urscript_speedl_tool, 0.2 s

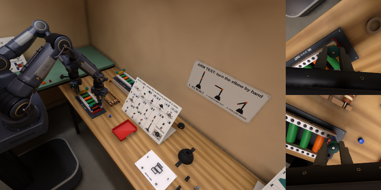R -242 823 852, 0 100 0, 95 0 -31, 24. L -451 847 965, 0 100 0, -6 0 100, 23. Base. Camera 930, 6 65 75, 100 -10 0

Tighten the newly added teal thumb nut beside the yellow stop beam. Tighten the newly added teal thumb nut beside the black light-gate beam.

speedl(in_tool([0.000, -0.004, 0.000, 0.00, 0.00, 0.01]), a=5) # right
rq_move(175) # right
speedl(in_tool([-0.001, -0.003, 0.005, -0.02, -0.02, 0.01]), a=5) # left
rq_move(173) # left
set_base([0.000, 0.000, 0.00])
